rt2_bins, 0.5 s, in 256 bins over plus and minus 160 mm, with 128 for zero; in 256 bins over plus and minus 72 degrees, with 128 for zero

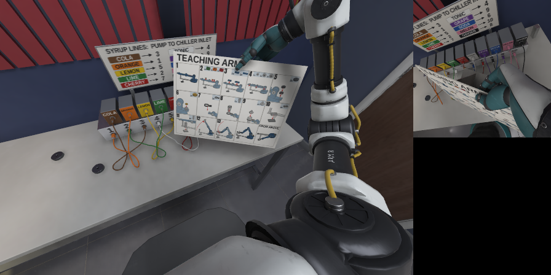R 453 -327 409, 1 78 -62, 83 -35 -44, 0, tips 15 39 124, 19 51 125, 5 51 126, -12 51 120, -28 48 108. Base. Head -25 48. Camera 80 -38 600, 58 -28 -77, -42 -91 1

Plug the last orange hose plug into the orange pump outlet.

0 128 128 128 128 128 128 255 128 128 128 128 128 128 128 128 128 128 128 128 128 128 128 78 132 158 128 128
